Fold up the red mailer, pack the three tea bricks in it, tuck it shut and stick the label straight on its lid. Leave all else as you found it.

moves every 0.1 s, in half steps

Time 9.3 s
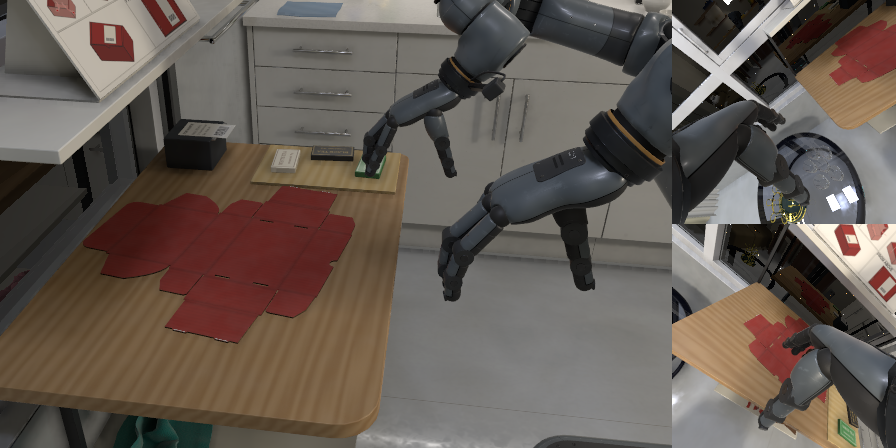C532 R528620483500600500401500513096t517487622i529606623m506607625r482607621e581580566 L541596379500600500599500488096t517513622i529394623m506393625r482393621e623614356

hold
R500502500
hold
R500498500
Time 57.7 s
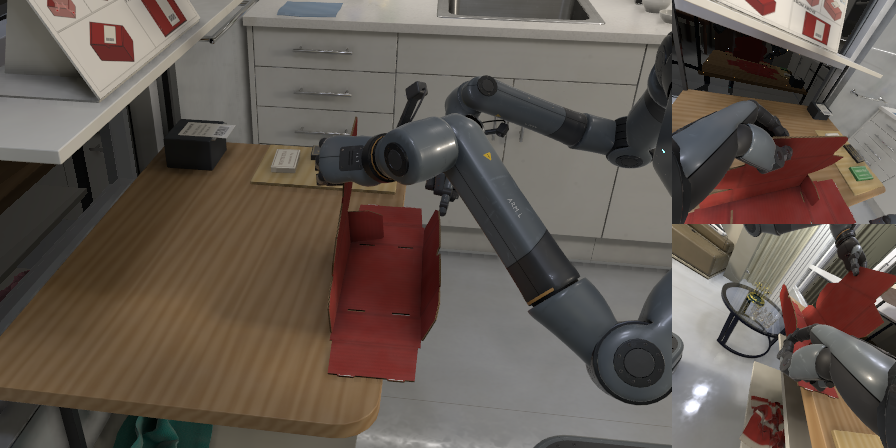C532 R557678560489597478458475412000t535577595i529610621m506540565r487537559e654654581 L505622490513557581599496487000t518456621i524443624m506441624r486440621e585644401

hold
hold
hold
R497502500
R494502500
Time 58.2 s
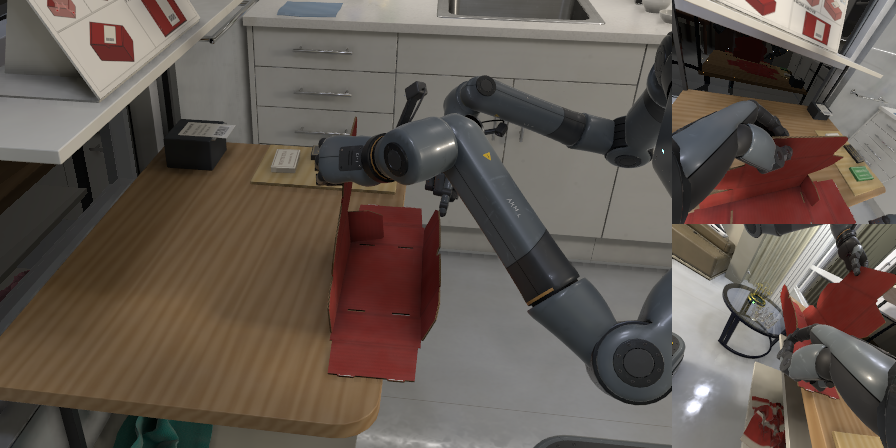C532 R557678559490597478459476412000t535577595i529610621m506540565r487537559e654654581 L505622490513557581599496487000t518456621i524443624m506441624r486440621e585644401

hold
hold
hold
R492514470
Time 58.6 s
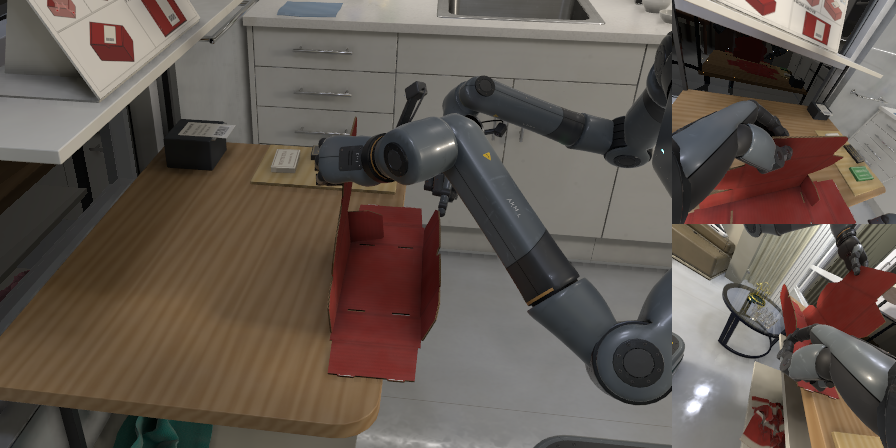C532 R556679559490597478459476412000t535577595i529610621m506540565r487537559e654654581 L505622490513557581599496487000t518456621i524443624m506441624r486440621e585644401

R481522445
R463506458
R449486484
R442480492502498499500
